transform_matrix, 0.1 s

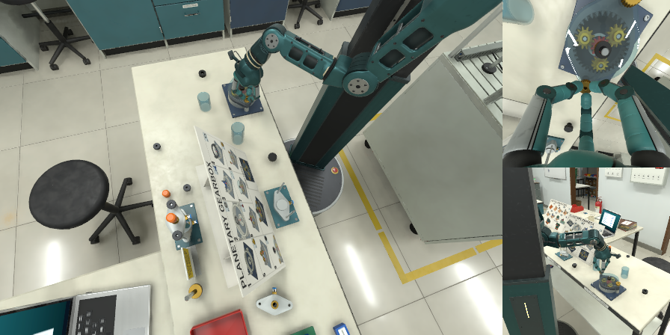R 46 -398 96, 0 1 -100, -44 90 1, 12, tips 0 -15 153, 13 7 152, -12 7 151. Base. Camera 595 -276 787, -37 -4 -93, -26 96 6
matrix: -0.898 -0.441 0.002 0.046 -0.441 0.898 0.011 -0.398 -0.006 0.009 -1.000 0.096; gripper: 0.012; thumb: 0.000 -0.015 0.153; index: 0.013 0.007 0.152; middle: -0.012 0.007 0.151
base: 0.000 0.000 0.000

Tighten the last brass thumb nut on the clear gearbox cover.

matrix: -0.985 -0.172 0.007 0.048 -0.172 0.985 0.002 -0.400 -0.008 0.001 -1.000 0.096; gripper: 0.015; middle: -0.015 0.009 0.154
